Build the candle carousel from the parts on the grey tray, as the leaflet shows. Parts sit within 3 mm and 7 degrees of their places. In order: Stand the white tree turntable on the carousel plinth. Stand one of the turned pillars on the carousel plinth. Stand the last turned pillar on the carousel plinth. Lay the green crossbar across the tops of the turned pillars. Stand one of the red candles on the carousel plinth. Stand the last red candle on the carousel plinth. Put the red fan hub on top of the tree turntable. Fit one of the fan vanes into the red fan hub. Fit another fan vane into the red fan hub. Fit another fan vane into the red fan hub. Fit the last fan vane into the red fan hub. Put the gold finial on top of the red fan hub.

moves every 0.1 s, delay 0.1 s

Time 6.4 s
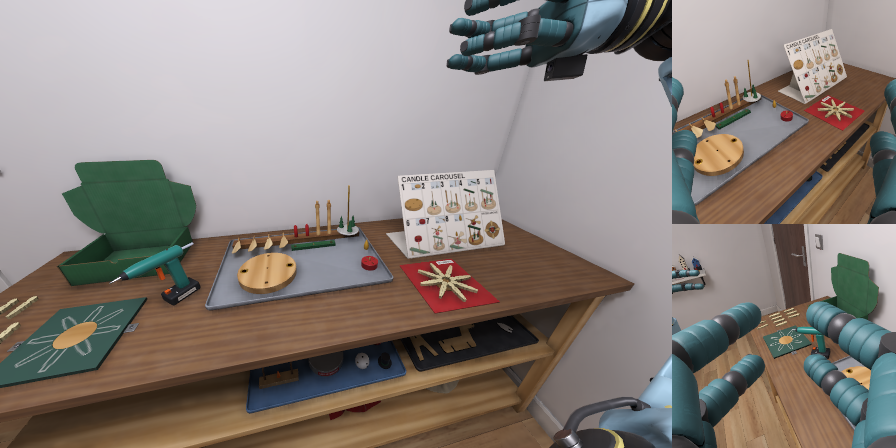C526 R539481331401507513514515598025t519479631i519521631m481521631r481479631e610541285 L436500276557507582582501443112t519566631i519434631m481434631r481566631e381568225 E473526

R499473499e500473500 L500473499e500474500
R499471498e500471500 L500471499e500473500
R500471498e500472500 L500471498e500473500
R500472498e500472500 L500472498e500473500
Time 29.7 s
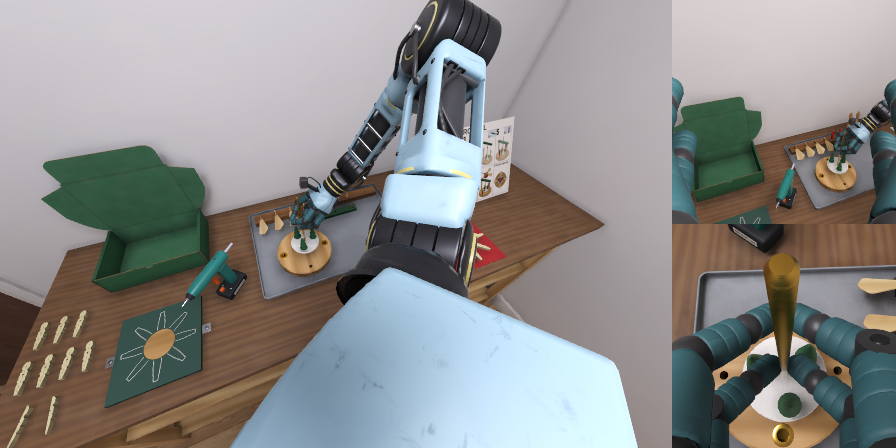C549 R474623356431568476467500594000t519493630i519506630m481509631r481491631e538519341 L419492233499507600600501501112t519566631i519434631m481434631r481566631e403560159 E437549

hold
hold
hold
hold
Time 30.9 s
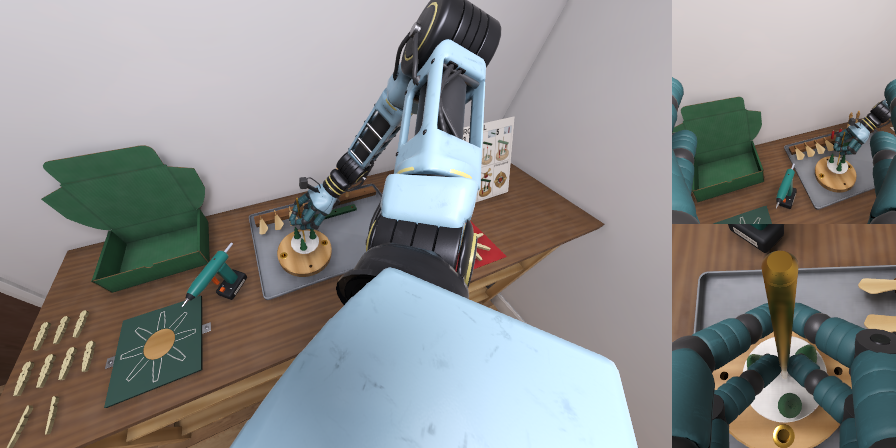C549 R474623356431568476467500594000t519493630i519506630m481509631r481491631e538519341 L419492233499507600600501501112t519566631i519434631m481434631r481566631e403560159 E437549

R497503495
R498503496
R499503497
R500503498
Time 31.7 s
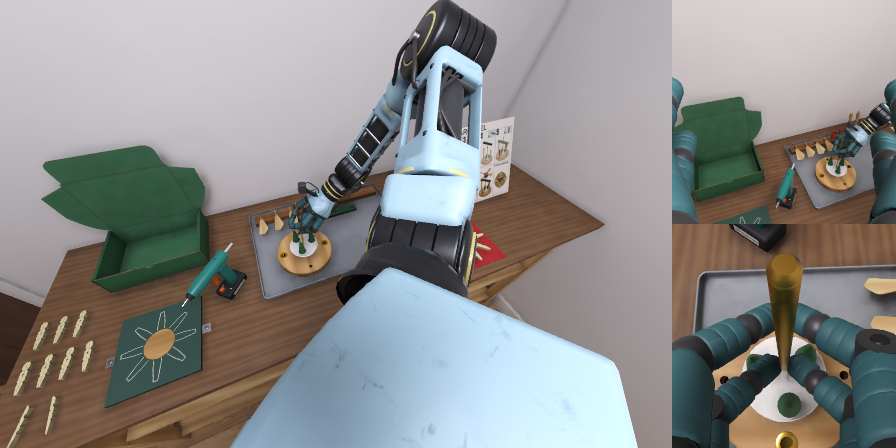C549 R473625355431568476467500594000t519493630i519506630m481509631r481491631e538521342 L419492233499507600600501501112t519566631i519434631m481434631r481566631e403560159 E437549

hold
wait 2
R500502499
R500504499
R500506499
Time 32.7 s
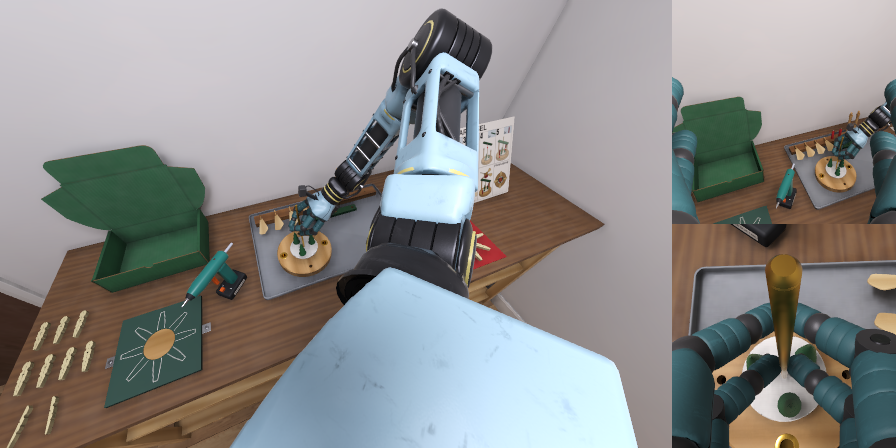C549 R473628355431568476467500594000t519493630i519506630m481509631r481491631e539523343 L419492233499507600600501501112t519566631i519434631m481434631r481566631e403560159 E437549

hold
Rm500495498r500505498
Rt500497500i500502500m500499499r500501499
Rt500490501i500510501m500507500r500493500
Rt500486501i500514501m500512500r500488500
Ri500513501m500512500r500488500
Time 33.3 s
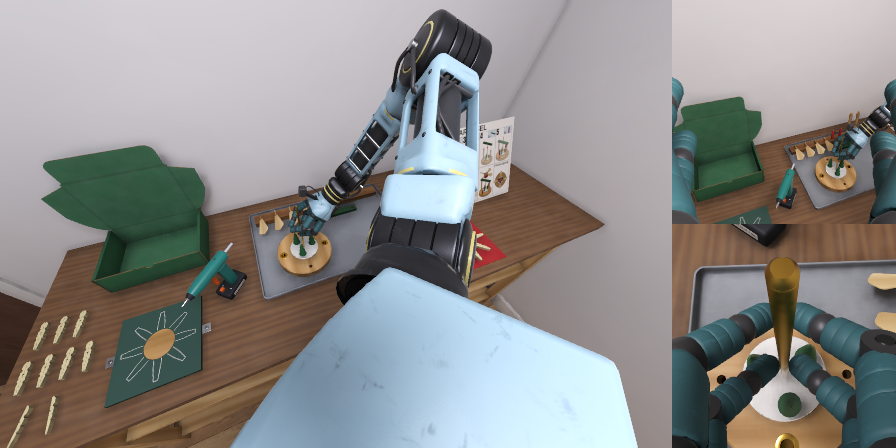C549 R473628355431568476467500594009t519487631i519512631m481512631r481488631e539524343 L419492233499507600600501501112t519566631i519434631m481434631r481566631e403560159 E437549

Rt500494500m500508500r500492500
Rr500497500
Rm500501500
hold
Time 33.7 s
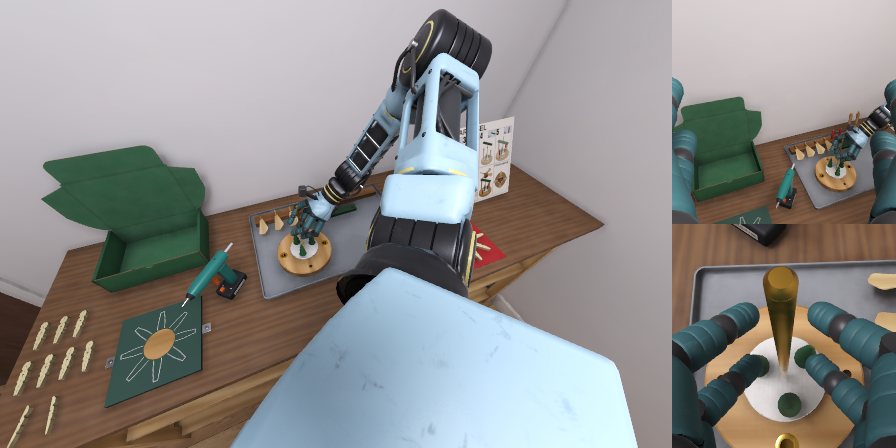C549 R473628355431568476467500594027t519478631i519522631m481522631r481478631e539523343 L419492233499507600600501501112t519566631i519434631m481434631r481566631e403560160 E437549

hold
R500498499
R501489499
R501477499
R501459499
R500444498
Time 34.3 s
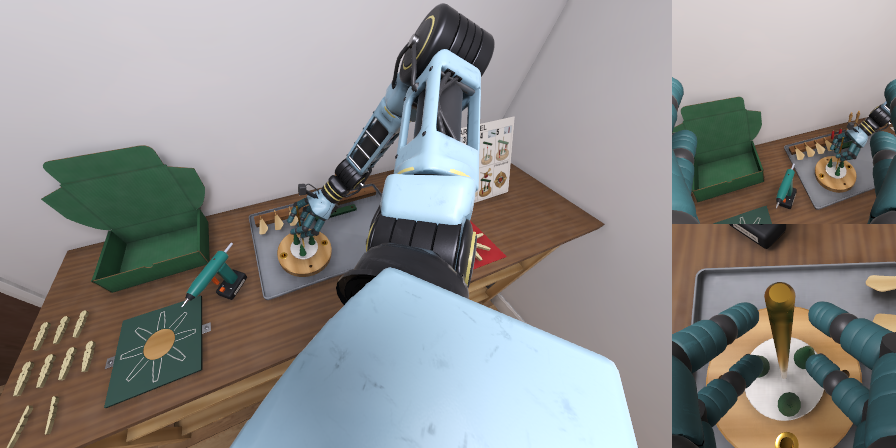C549 R473626355431568476467500594028t519478631i519522631m481522631r481478631e538521342 L419492233499507600600501501112t519566631i519434631m481434631r481566631e403560159 E437549

R500433498
R502431500
R507438509499503500500e503464465
R515453520499508500500e510477474
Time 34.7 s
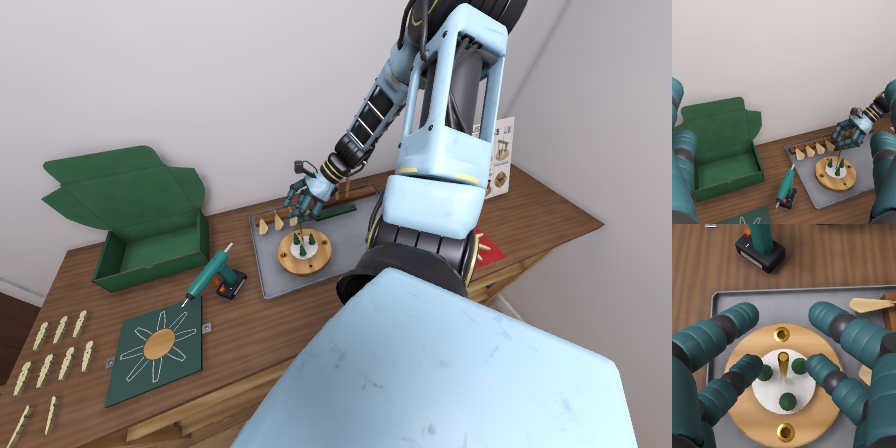C549 R473607355431568477467499594028t519478631i519522631m481522631r481478631e536506333 L419492233499507600600501501112t519566631i519434631m481434631r481566631e403560160 E437549

R525476535499513500500
R533497546500518500500
R538511554500520500500
R539518556500522500500
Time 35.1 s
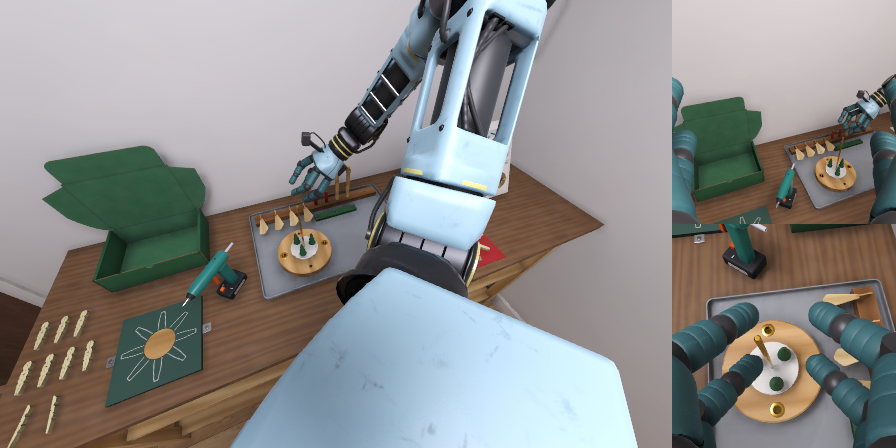C549 R479597364429568484478500598028t519478631i519522631m481522631r481478631e539502327 L419493233499507600600501501112t519566631i519434631m481434631r481566631e404561160 E437549

R540520557500522500500
R540521556500522499500e506523518
R540521557500523499500e504524518
R540521557501523499500
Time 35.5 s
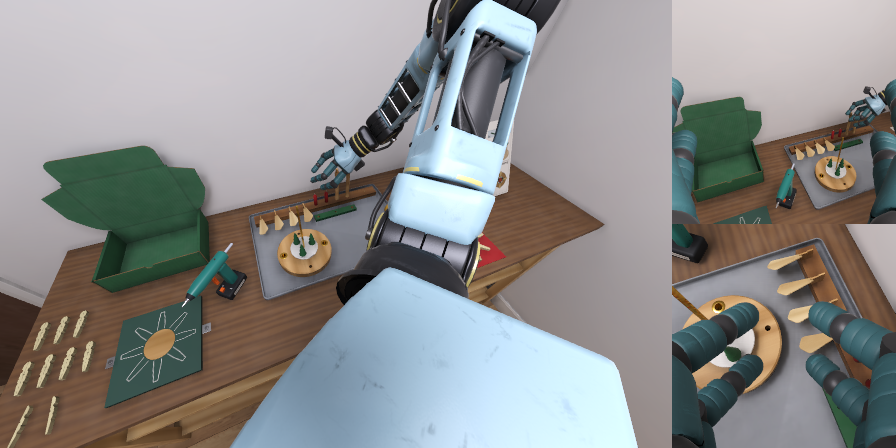C549 R491602382427568500501501600028t519478631i519522631m481522631r481478631e543508332 L419493233499507600600501501112t519566631i519434631m481434631r481566631e403561159 E437549

R540521557501523499500
R540522557501523499500
R539521556501523499500
R538520554501522499500
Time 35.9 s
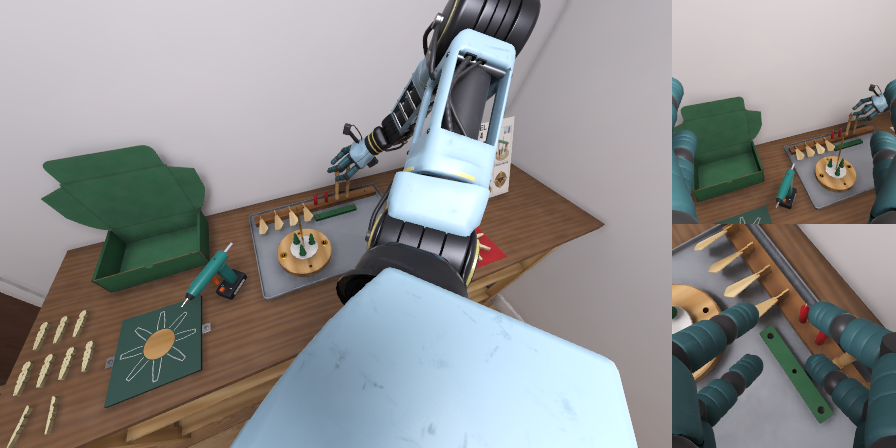C549 R503609401430569517525501597028t519478631i519522631m481522631r481478631e544516337 L419492233499507600600501501112t519566631i519434631m481434631r481566631e403560160 E437549

R533517546501519499500
R526513536501515499500
R517508523501510499500
hold
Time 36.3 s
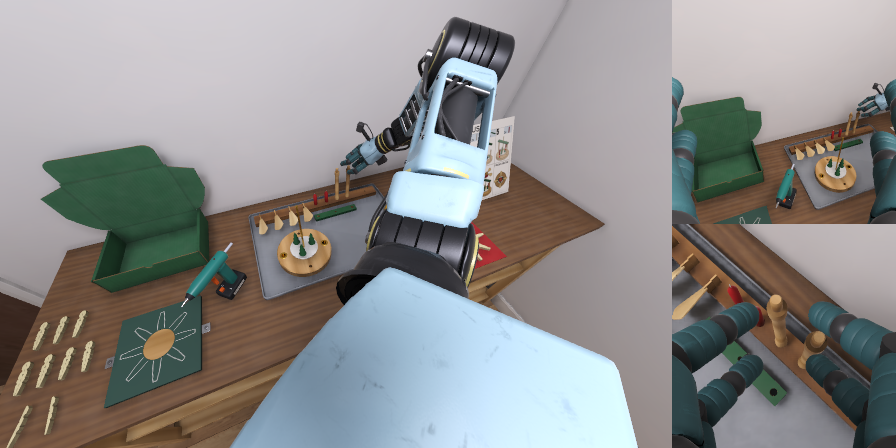C549 R514614416435569531544501590028t519478631i519522631m481522631r481478631e545525342 L419492233499507600600501501112t519566631i519434631m481434631r481566631e403560159 E437549

hold
hold
hold
hold
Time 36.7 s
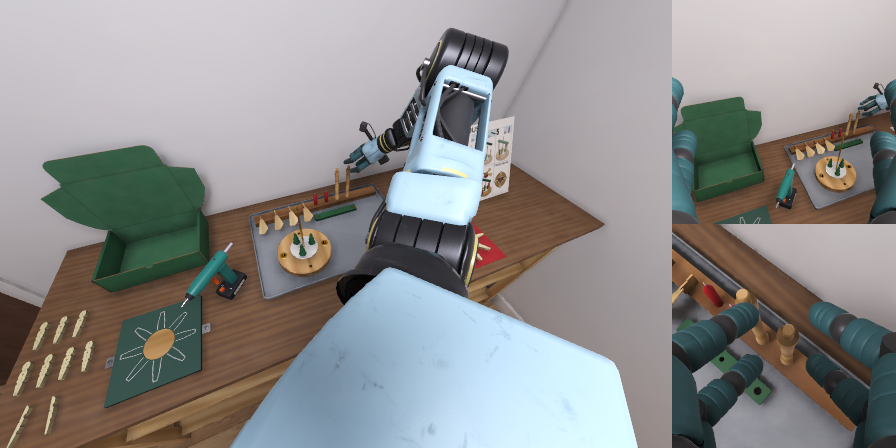C549 R516616420437570535548500588028t519478631i519522631m481522631r481478631e546527343 L419492233499507600600501501112t519566631i519434631m481434631r481566631e403560159 E437549

R500507499
R500516499
R500528499
R501538499500501500500
R501543498
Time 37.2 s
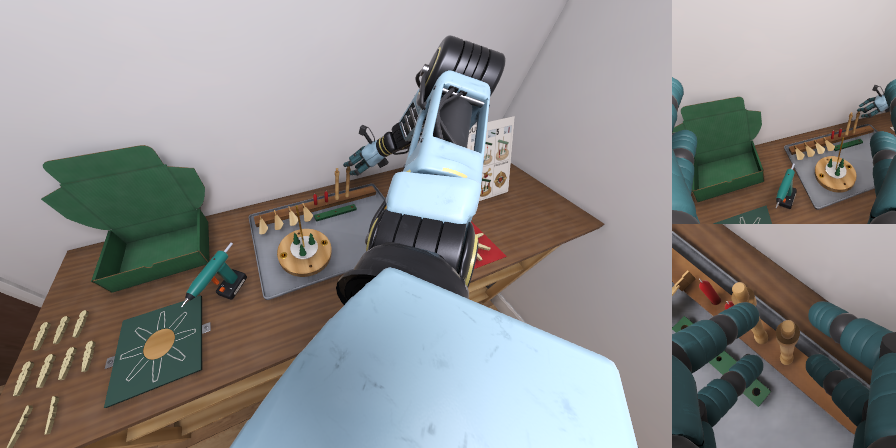C549 R516620420437570535548500588028t519478631i519522631m481522631r481478631e546530344 L419492233499507600600501501112t519566631i519434631m481434631r481566631e403560160 E437549

R501544498
R501538498
R500530498
R500519499
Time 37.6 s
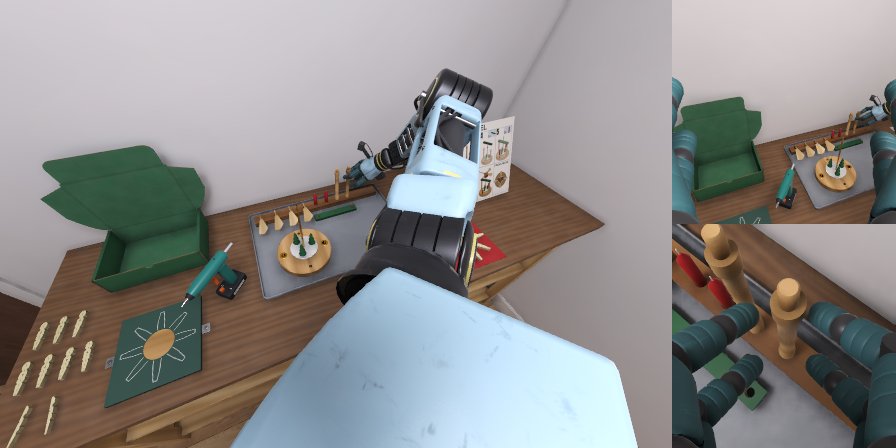C549 R516633420437570535549500587028t519478631i519522631m481522631r481478631e549541346 L419492233499507600600501501112t519566631i519434631m481434631r481566631e403560159 E437549

hold
hold
R501500498
hold
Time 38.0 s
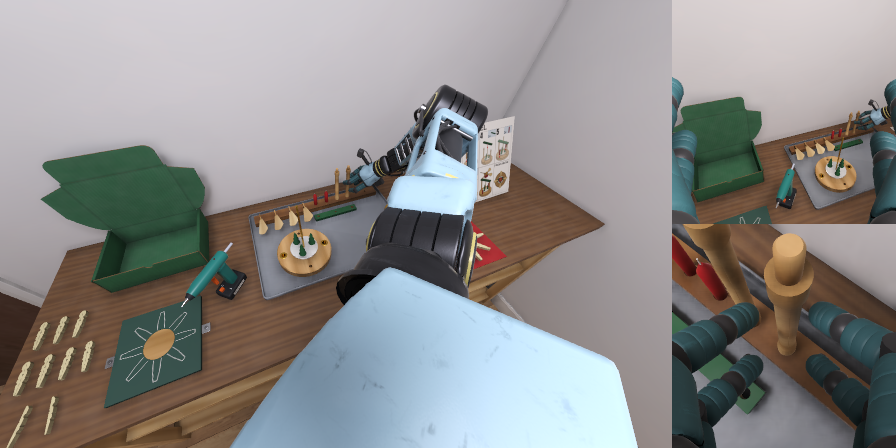C549 R516638420437570535549500587028t519478631i519522631m481522631r481478631e550546346 L419492233499507600600501501112t519566631i519434631m481434631r481566631e403560159 E437549

hold
Rt500505500i500494500m500495500r500505500
hold
Rt500505500i500494500m500495500r500505500
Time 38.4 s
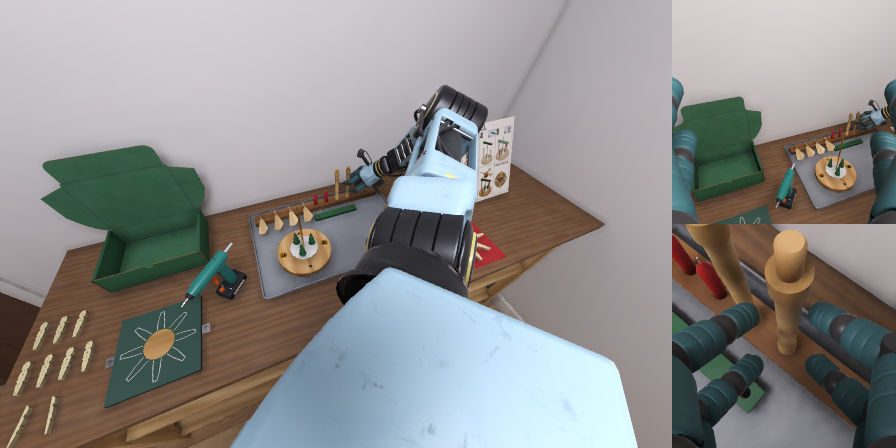C549 R516638420437570535549500587026t519479631i519521631m481521631r481479631e550546346 L419492233499507600600501501112t519566631i519434631m481434631r481566631e403560159 E437549

R500499498t500505500i500494500m500495500r500505500
Rt500505500i500494500m500495500r500505500
Rt500505500i500494500m500495500r500505500
Rt500500499i500499500m500495500r500505500
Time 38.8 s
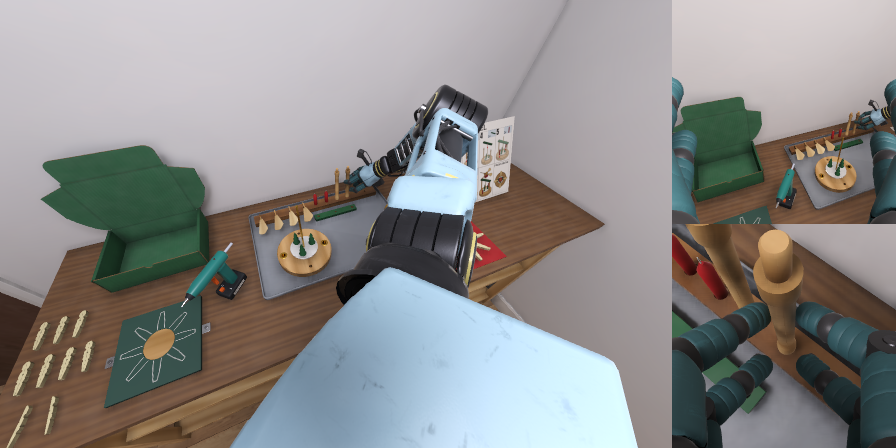C549 R516638420437570535549500587012t519486631i519514632m481515631r481485631e550546346 L419492233499507600600501501112t519566631i519434631m481434631r481566631e403560159 E437549

Rt500499500i500499499m500495500r500505500
Rm500495500r500505500
Rm500495500r500505500
Rt500501500i500498500r500503500
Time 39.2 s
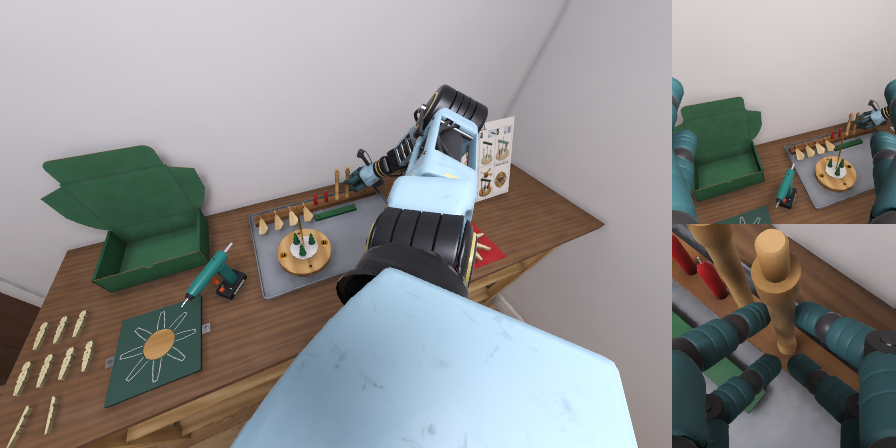C549 R516638419437570535549500587012t519485631i519514632m481509631r481491631e550546346 L419492233499507600600501501112t519566631i519434631m481434631r481566631e403560159 E437549

Rt500505499i500493498m500496498r500504498
Rt500508497i500488495m500491495r500509495
hold
Rt500508497i500488496m500491496r500509496
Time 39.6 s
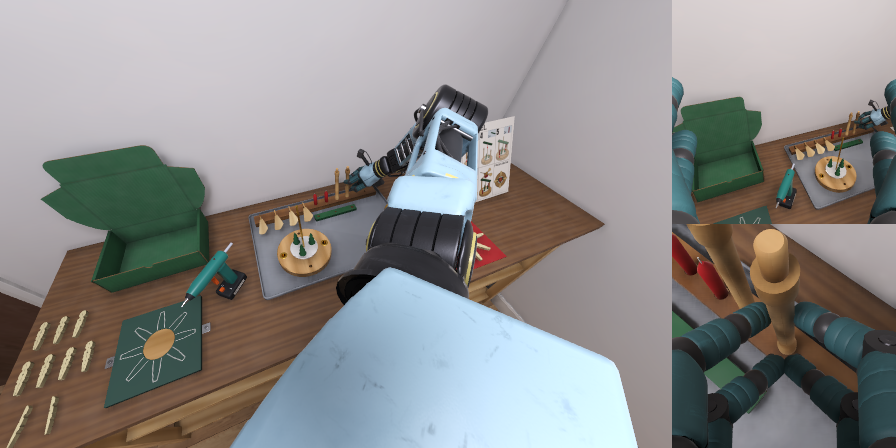C549 R516639419437570535549500587010t519486631i519512631m481506631r481494631e550546346 L419492233499507600600501501112t519566631i519434631m481434631r481566631e403560159 E437549

Ri500489496
hold
hold
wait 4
R500487499
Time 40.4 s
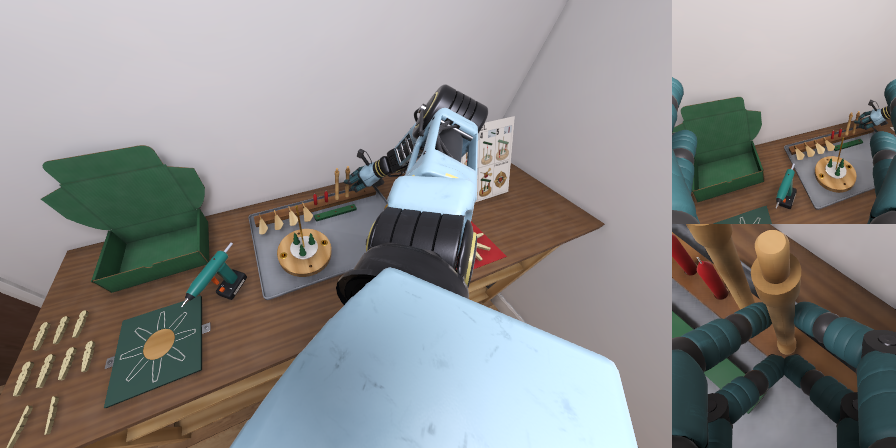C549 R516639419437570535549500587009t519487631i519512631m481506630r481494630e550546346 L419492233499507600600501501112t519566631i519434631m481434631r481566631e403560159 E437549

R500476495500499501500
R495470480500494501500
R490472461500488501500
R484480444500482500500
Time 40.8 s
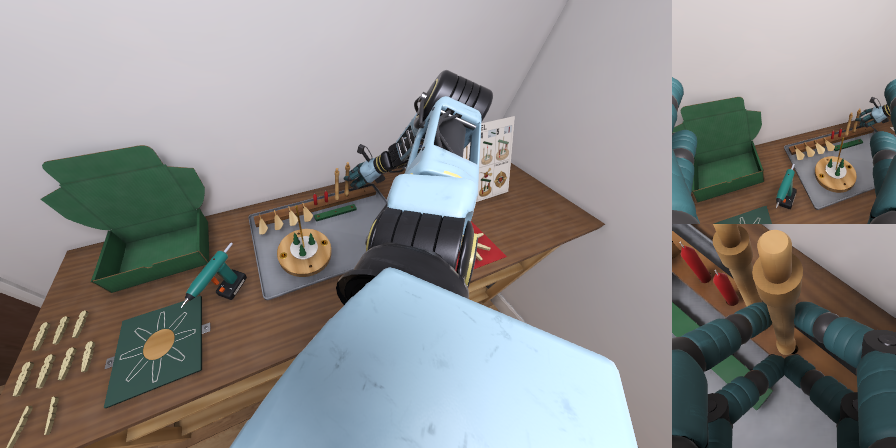C549 R515632417436569533546500589009t519487631i519512631m481506630r481494630e549540345 L419492233499507600600501501112t519566631i519434631m481434631r481566631e403560159 E437549

R479488435500479500500
R470495435500476500500
R459498439500474501500
R448500447500473501500
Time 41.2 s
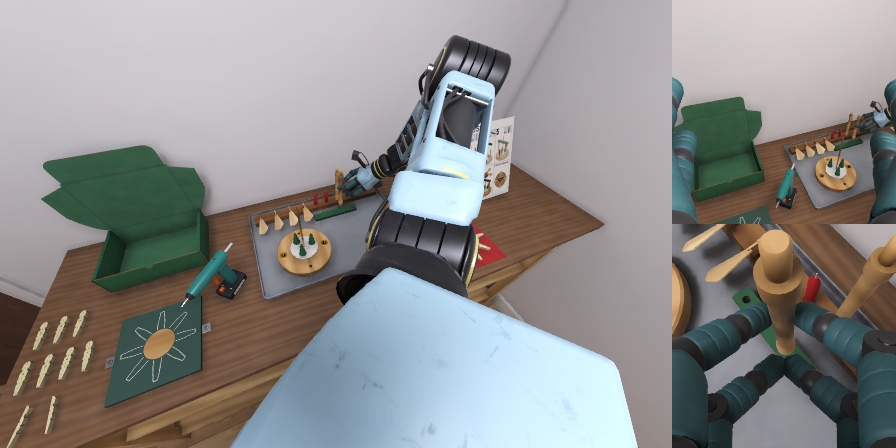C549 R508629398431569519526500596009t519487631i519512631m481506630r481494630e548529343 L419492233499507600600501501112t519566631i519434631m481434631r481566631e403560160 E437549

R439501455499473500500
R434501464499473500500
R432500471500475500500e476509511
R440500478500479501500e471508511
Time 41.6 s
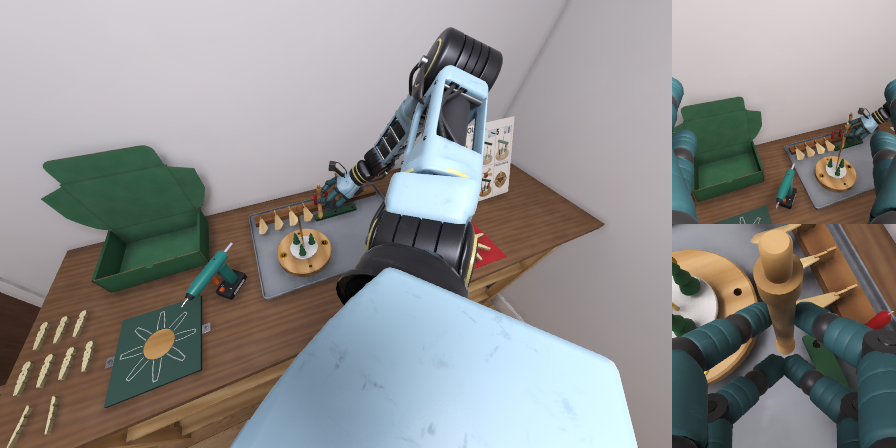C549 R489629384428570499498500600009t519487631i519512631m481506630r481494630e544528344 L419492233499507600600501501112t519566631i519434631m481434631r481566631e403560160 E437549

R451500483500483501500e470507510
R468500489e477505507
hold
hold
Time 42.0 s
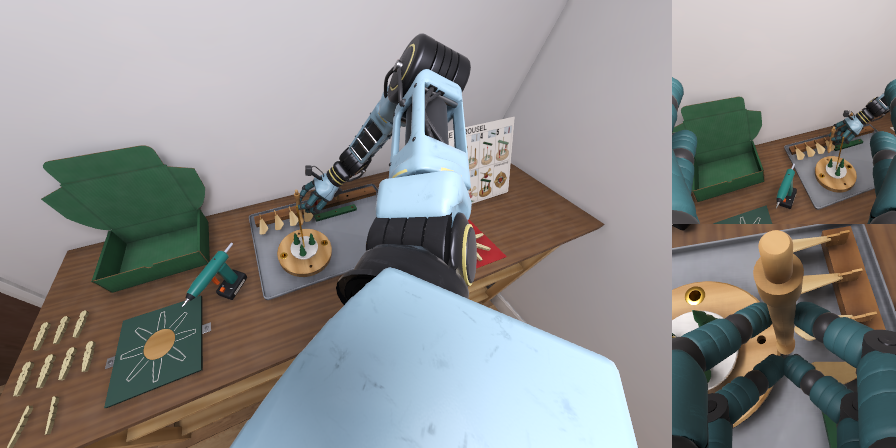C549 R474630379429569486481500598009t519487631i519512631m481506630r481494630e536530347 L419493233499507600600501501112t519566631i519434631m481434631r481566631e404560159 E437549

hold
hold
hold
R500500498500499500500
R500500496
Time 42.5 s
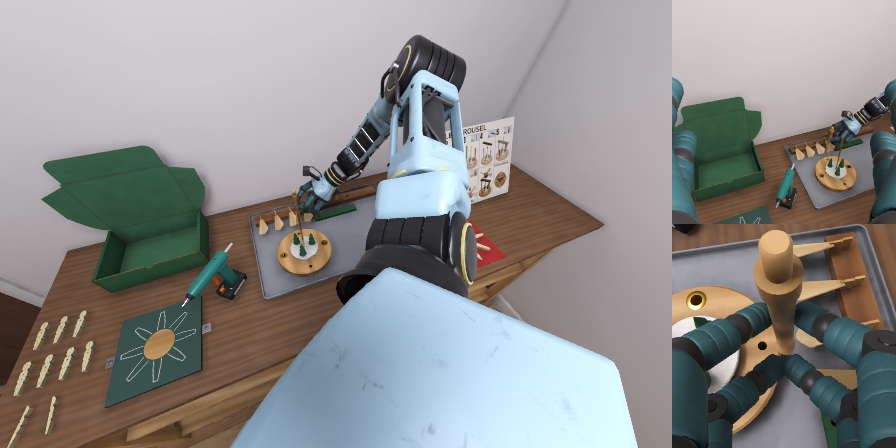C549 R473630379429569486480500598009t519487631i519512631m481506630r481494630e535530347 L419493233499507600600501501112t519566631i519434631m481434631r481566631e403561159 E437549

R500501494
R500501493499500500500
R500501492
R500501492499500499500
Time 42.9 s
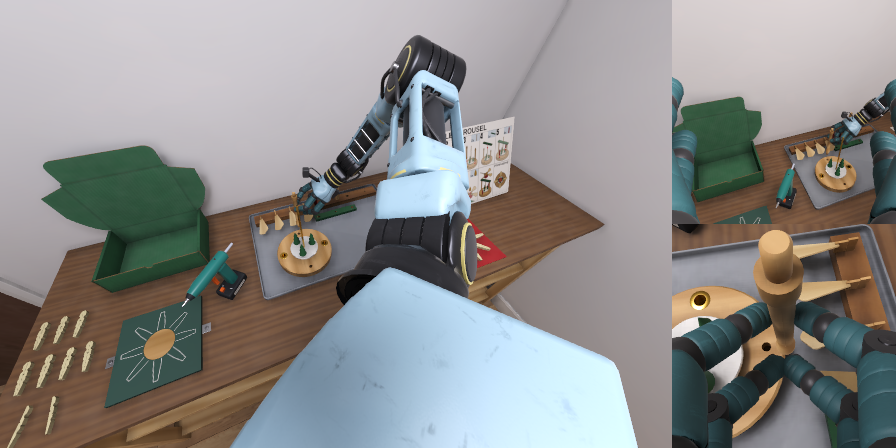C549 R473630378429569485479500598009t519487631i519512631m481506630r481494630e535530347 L419493233499507600600501501112t519566631i519434631m481434631r481566631e404561159 E437549

R500501491
R500501491
R500502491
R500502491499500500500
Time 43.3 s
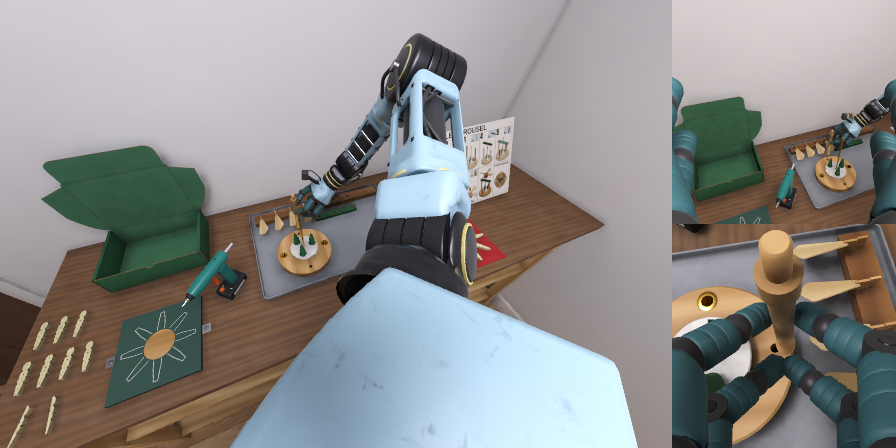C549 R473631375430570484479501598009t519487631i519512631m481506630r481494630e535530347 L419493233499507600600501501112t519566631i519434631m481434631r481566631e404561159 E437549

R500502491
R500502492499500499500
R500503495
R500505497
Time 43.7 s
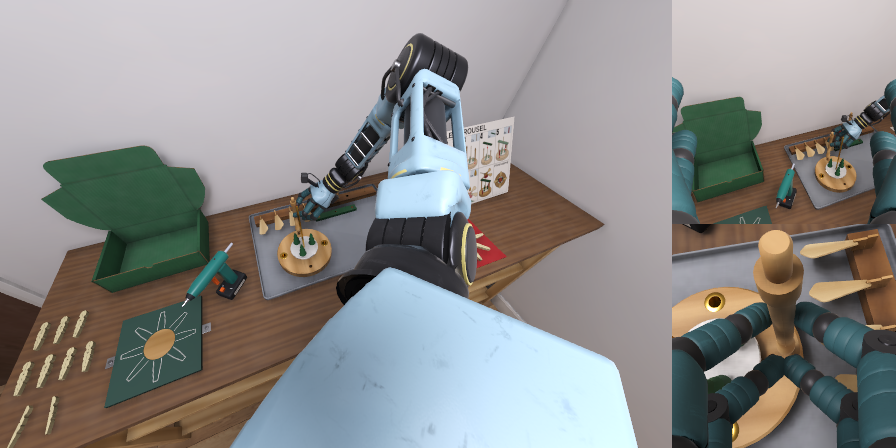C549 R473632373430570484480502598009t519487631i519512631m481506630r481494630e535530347 L419493233499507600600501501112t519566631i519434631m481434631r481566631e403561159 E437549

R500506498
R500506498
R500506499
R501506499
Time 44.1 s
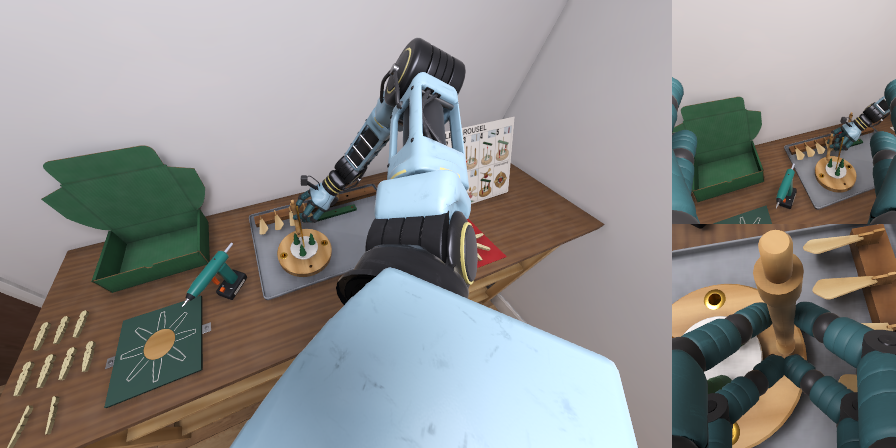C549 R472634372430570483479503598009t519487631i519512631m481506630r481494630e535531347 L419493233499507600600501501112t519566631i519434631m481434631r481566631e404561159 E437549

R501507499
R501507499
R501506499
R501504499
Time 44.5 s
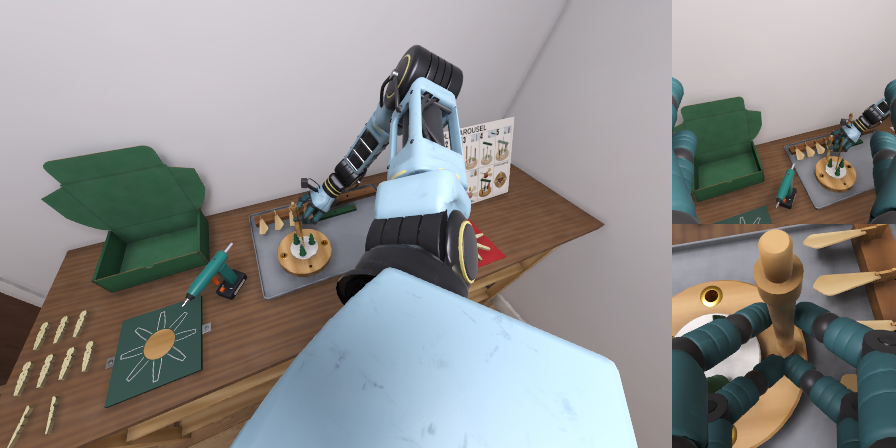C549 R472636373430570483479503598009t519487631i519512631m481506630r481494630e535533348 L419493233499507600600501501112t519566631i519434631m481434631r481566631e404561159 E437549

hold
hold
hold
Rt500504499i500492497m500494498r500506498
Rt500501500i500498500m500499500r500501500
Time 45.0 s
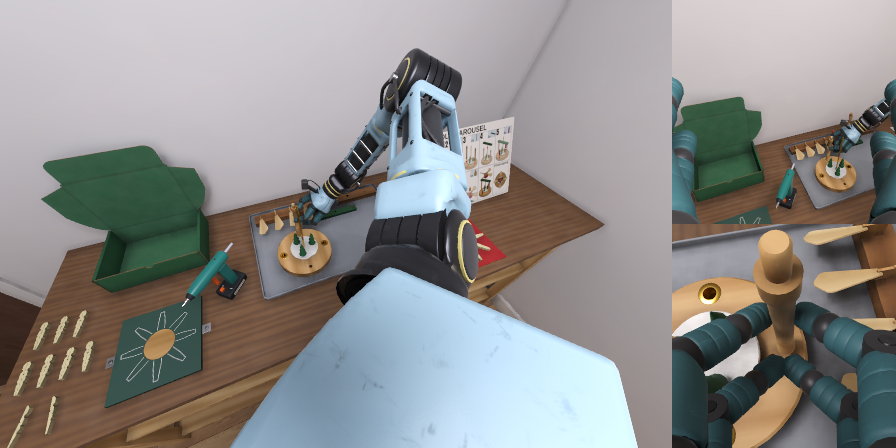C549 R473637373430570483479503598009t519487631i519512631m481506630r481494630e535534348 L419493233499507600600501501112t519566631i519434631m481434631r481566631e404561159 E437549

Rt500499500i500502500m500502500r500498500
Rt500497500i500504500m500503500r500497500
Rt500493499i500506499m500509499r500491499
Rt500490500i500509499m500513500r500487500
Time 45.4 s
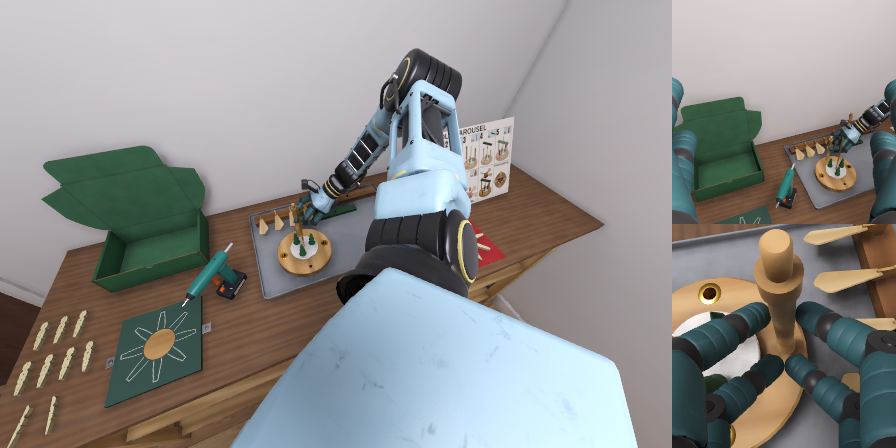C549 R473637373430570483479503598015t519484631i519515632m481509631r481492631e535534348 L419493233499507600600501501112t519566631i519434631m481434631r481566631e403561159 E437549

Rt500495500i500507499m500512500r500488500
Ri500504500
Ri500501500
hold
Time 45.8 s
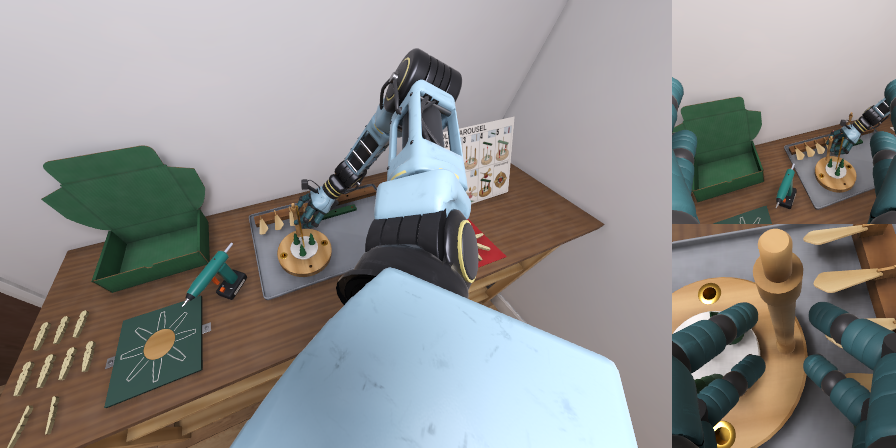C549 R473637373430570483479503598028t519478631i519522631m481521631r481479631e535534348 L419493233499507600600501501112t519566631i519434631m481434631r481566631e404561159 E437549

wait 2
R500496499
R500487499
R500473499
R501456498
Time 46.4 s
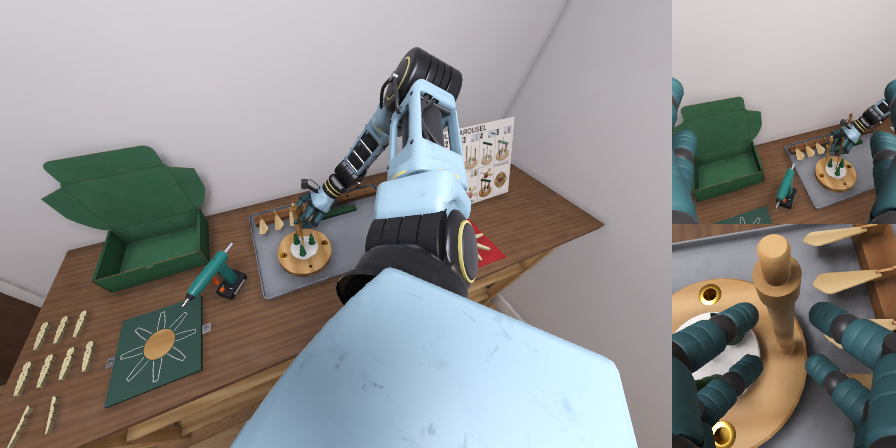C549 R472636373430570483480503598028t519478631i519522631m481522631r481478631e535533348 L419493233499507600600501501112t519566631i519434631m481434631r481566631e403561159 E437549

R502442499500501500500
R505436503500503500500
R509441509500508500500
R515459517500514500500
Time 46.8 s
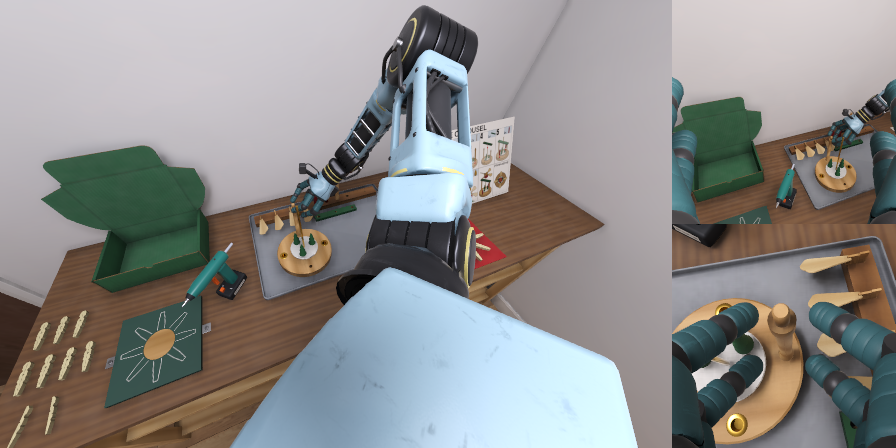C549 R473621373430570484481503598028t519478631i519522631m481522631r481478631e534520343 L419493233499507600600501501112t519566631i519434631m481434631r481566631e404561159 E437549

R521479524500519501500
R525494529500522501500
R526501532501524500500
R527504532501525500500
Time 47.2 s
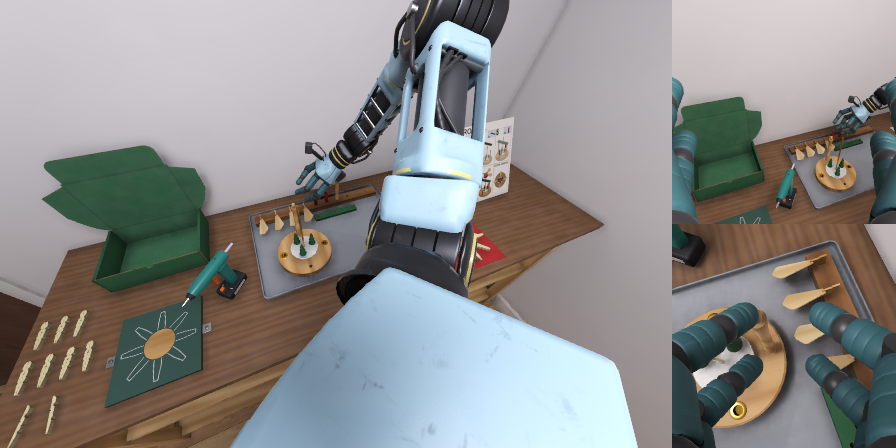C549 R478611380428570497498502600028t519478631i519522631m481522631r481478631e536513338 L419493233499507600600501501112t519566631i519434631m481434631r481566631e404561160 E437549

R526504532501525500500
R526504531501525500500
R526504531501525499500
R526504531501525499500
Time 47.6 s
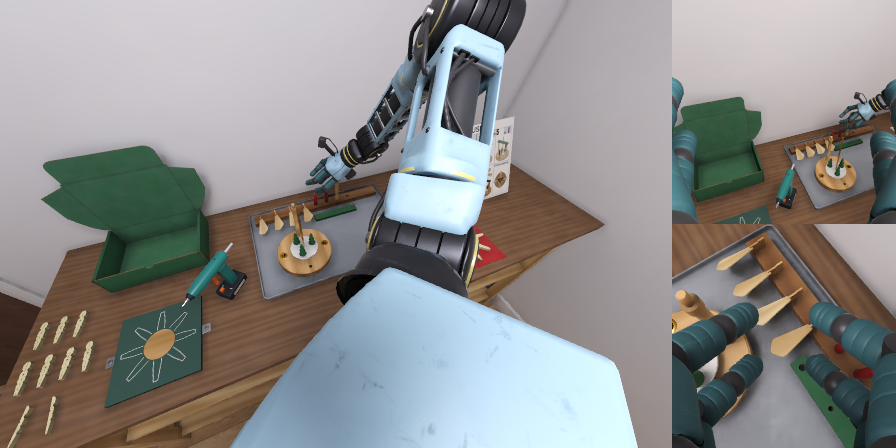C549 R486613391430570516524502597028t519478631i519522631m481522631r481478631e541514337 L419493233499507600600501501112t519566631i519434631m481434631r481566631e403561159 E437549

R526504531501525499500
R526504532501525500500
R526504532501525500500
R525504531501525500500
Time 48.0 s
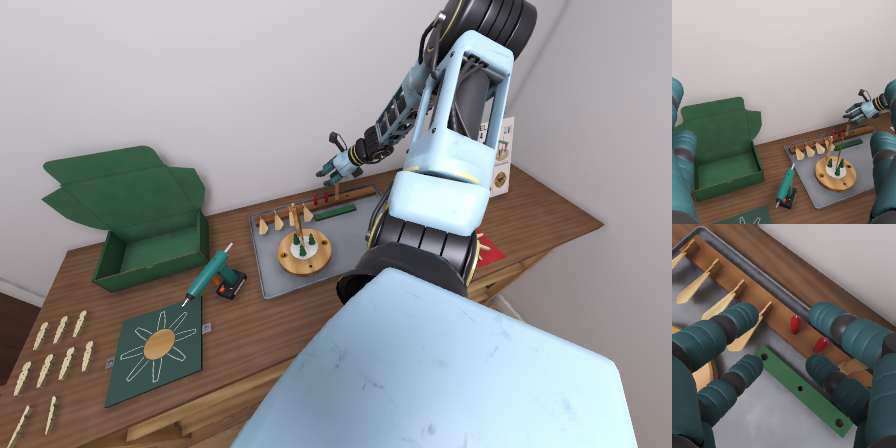C549 R494614401437570535549501587028t519478631i519522631m481522631r481478631e545516337 L419493233499507600600501501112t519566631i519434631m481434631r481566631e403561159 E437549

R523503529501523500500
R520503524501520500500
R515501519501515500500
hold
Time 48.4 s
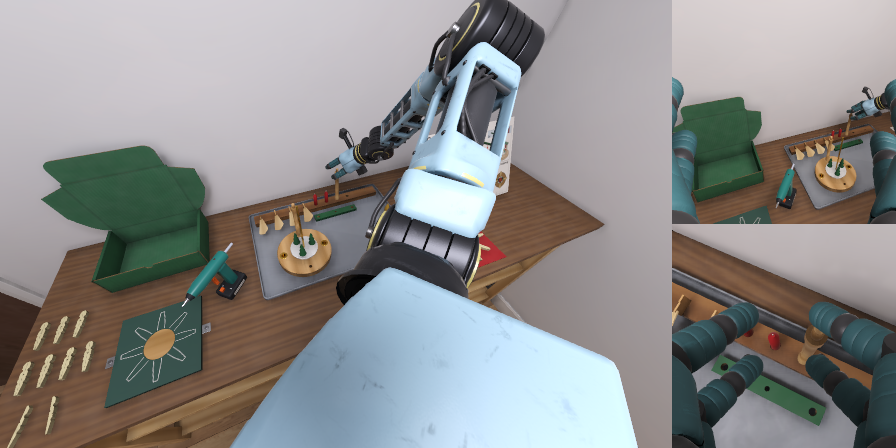C549 R502616411448570550570501572028t519478631i519522631m481522631r481478631e550520338 L419493233499507600600501501112t519566631i519434631m481434631r481566631e403561159 E437549

R505500505500505499500
R502499501
hold
hold
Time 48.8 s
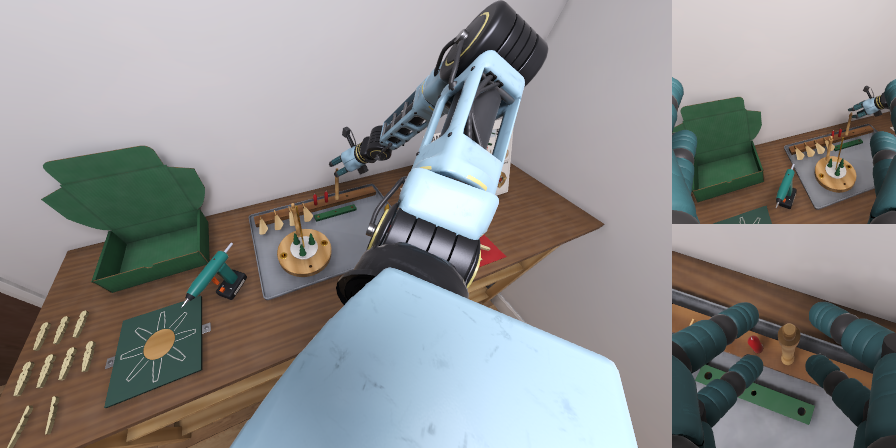C549 R504616414453570554575500566028t519478631i519522631m481522631r481478631e552522337 L419493233499507600600501501112t519566631i519434631m481434631r481566631e403561159 E437549

hold
R501506499
R501515499
R501527499501500501500
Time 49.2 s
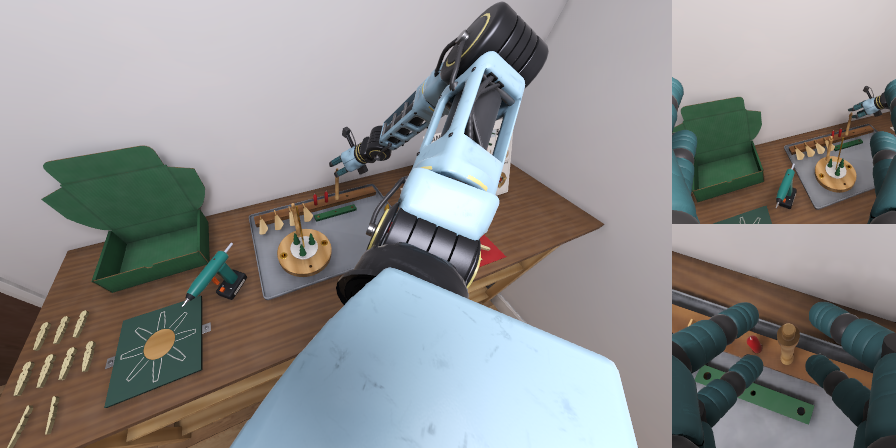C549 R504617415453570554575500566028t519478631i519522631m481522631r481478631e552522338 L419493233499507600600501501112t519566631i519434631m481434631r481566631e403561160 E437549

R500537499
R500543499
R500544499
R500538499
